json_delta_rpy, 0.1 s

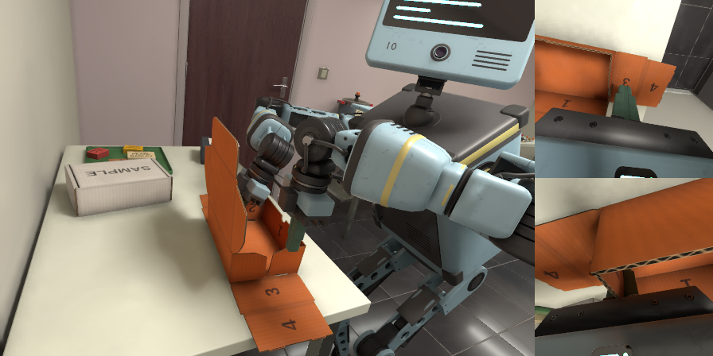R 574 -96 838, 45 -1 -89, 2 100 0, 3. L 537 155 925, 4 0 -100, 6 100 0, 0. Base. Camera 818 566 1253, -41 -83 -38, -91 38 16

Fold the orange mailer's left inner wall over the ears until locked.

{"right": {"grip": 0.00}, "left": {"position": {"x": 5.5, "y": 20.7, "z": -2.4}, "rotation": {"roll": 0.0, "pitch": 0.1, "yaw": -0.2}}}
